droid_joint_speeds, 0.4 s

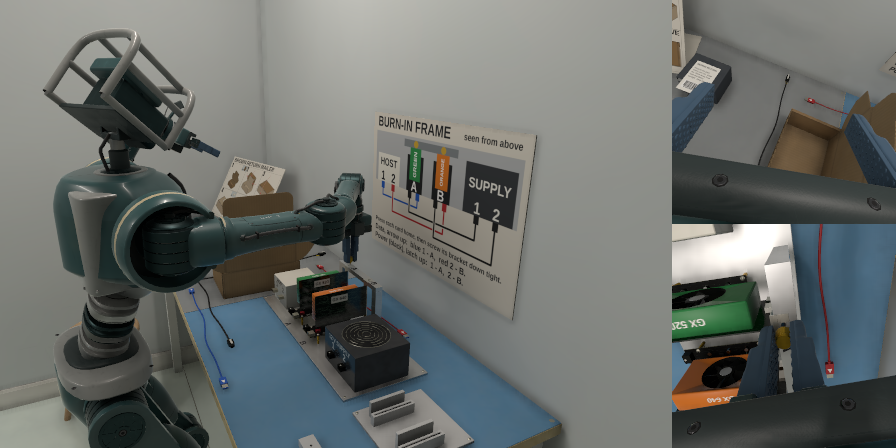R joints 88 9 -86 54 -94 93 -40, 582 -58 168, -1 -1 -100, 100 -8 -1, 12. L joints 4 73 53 136 -101 95 33, 365 394 429, 86 2 -51, 3 -100 1, 110. Torso joints 419. Base. Camera -177 -1036 669, 56 77 -31, 81 -59 0

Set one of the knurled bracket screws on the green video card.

[-0.02, 0.00, -0.01, 0.00, -0.01, -0.02, 0.00, 1.00, 0.00, 0.00, 0.00, 0.00, 0.00, 0.00, 0.00, 0.00, 0.000, 0.000, 0.000, 0.000]
